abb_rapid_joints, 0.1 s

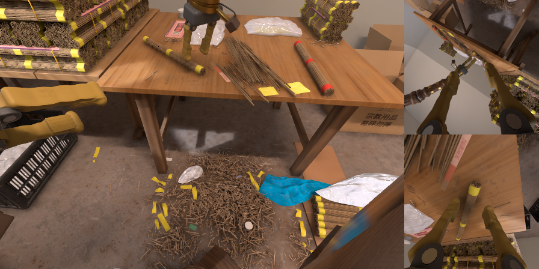R joints 108 25 5 68 -13 -24 -13, 591 -407 64, 27 0 -96, -2 100 0, 48. L joints 66 35 81 115 11 18 -76, 402 -66 137, 31 -87 -39, 50 50 -71, 54. Torso joints 142. Head -40 44. Camera 147 -53 297, 54 -46 -70, -64 -77 1
T_ROB_R: MoveAbsJ [108.1,24.5,5.0,67.8,-13.2,-23.9,-13.3], vmax, fine, tool0;
T_ROB_R: g_MoveTo 48.0;
T_ROB_L: MoveAbsJ [65.6,35.0,80.7,115.3,11.4,18.1,-76.4], vmax, fine, tool0;
T_ROB_L: g_MoveTo 54.0;
Set_torso [142.3];
Set_head [-40.0,43.8];

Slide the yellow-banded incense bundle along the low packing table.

T_ROB_R: MoveAbsJ [101.0,24.3,8.1,60.0,-12.5,-25.3,-15.0], vmax, fine, tool0;
